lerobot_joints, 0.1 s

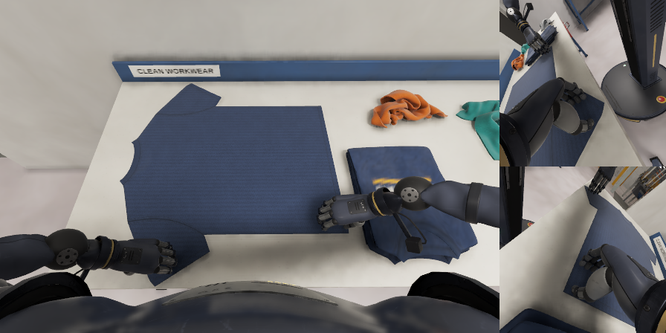R joints 56 75 -105 116 100 -29 -70, 294 -243 825, 0 0 -100, 0 100 0, 45, tips 15 17 124, 21 76 125, 4 77 125, -12 78 122, -28 80 109. L joints 28 84 -92 129 77 -21 -60, 184 241 825, 1 0 -100, 0 100 0, 45, tips 15 -17 124, 21 -77 125, 4 -77 125, -12 -78 122, -27 -79 109. Torso joints 776. Base. Head 0 60. Camera 116 0 1470, 50 0 -87, 0 -100 0
{"right_j1.pos": 56.2, "right_j2.pos": 74.5, "right_j3.pos": -105.3, "right_j4.pos": 116.4, "right_j5.pos": 100.2, "right_j6.pos": -29.4, "right_j7.pos": -70.0, "right_grip.pos": 47, "right_thumb_x.pos": 15.0, "right_thumb_y.pos": 16.6, "right_thumb_z.pos": 124.2, "right_index_x.pos": 21.0, "right_index_y.pos": 76.5, "right_index_z.pos": 125.4, "right_middle_x.pos": 4.2, "right_middle_y.pos": 77.2, "right_middle_z.pos": 125.1, "right_ring_x.pos": -12.2, "right_ring_y.pos": 77.9, "right_ring_z.pos": 121.6, "right_little_x.pos": -27.6, "right_little_y.pos": 79.7, "right_little_z.pos": 109.2, "left_j1.pos": 27.9, "left_j2.pos": 84.3, "left_j3.pos": -91.6, "left_j4.pos": 129.2, "left_j5.pos": 77.4, "left_j6.pos": -20.6, "left_j7.pos": -59.9, "left_grip.pos": 47, "left_thumb_x.pos": 15.1, "left_thumb_y.pos": -17.2, "left_thumb_z.pos": 124.4, "left_index_x.pos": 20.9, "left_index_y.pos": -77.0, "left_index_z.pos": 125.3, "left_middle_x.pos": 4.3, "left_middle_y.pos": -77.0, "left_middle_z.pos": 125.2, "left_ring_x.pos": -12.2, "left_ring_y.pos": -77.9, "left_ring_z.pos": 121.5, "left_little_x.pos": -27.4, "left_little_y.pos": -79.4, "left_little_z.pos": 109.1, "t1.pos": 775.7, "forward.pos": 0.0, "left.pos": 0.0, "turn_left.pos": 0.0, "pan.pos": 0.0, "tilt.pos": 60.2}

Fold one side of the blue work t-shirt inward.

{"right_j1.pos": 55.7, "right_j2.pos": 74.0, "right_j3.pos": -105.4, "right_j4.pos": 115.7, "right_j5.pos": 100.3, "right_j6.pos": -28.8, "right_j7.pos": -70.5, "right_grip.pos": 47, "right_thumb_x.pos": 14.7, "right_thumb_y.pos": 16.4, "right_thumb_z.pos": 124.7, "right_index_x.pos": 21.0, "right_index_y.pos": 76.0, "right_index_z.pos": 125.4, "right_middle_x.pos": 4.2, "right_middle_y.pos": 77.0, "right_middle_z.pos": 125.1, "right_ring_x.pos": -12.3, "right_ring_y.pos": 78.6, "right_ring_z.pos": 121.6, "right_little_x.pos": -27.6, "right_little_y.pos": 79.6, "right_little_z.pos": 109.2, "left_j1.pos": 27.5, "left_j2.pos": 83.6, "left_j3.pos": -91.8, "left_j4.pos": 128.5, "left_j5.pos": 77.0, "left_j6.pos": -20.2, "left_j7.pos": -59.9, "left_grip.pos": 47, "left_thumb_x.pos": 15.3, "left_thumb_y.pos": -17.1, "left_thumb_z.pos": 124.5, "left_index_x.pos": 20.9, "left_index_y.pos": -77.2, "left_index_z.pos": 125.3, "left_middle_x.pos": 4.3, "left_middle_y.pos": -76.9, "left_middle_z.pos": 125.2, "left_ring_x.pos": -12.2, "left_ring_y.pos": -77.7, "left_ring_z.pos": 121.5, "left_little_x.pos": -27.4, "left_little_y.pos": -79.3, "left_little_z.pos": 109.1, "t1.pos": 775.7, "forward.pos": 0.0, "left.pos": 0.0, "turn_left.pos": 0.0, "pan.pos": -0.1, "tilt.pos": 60.2}
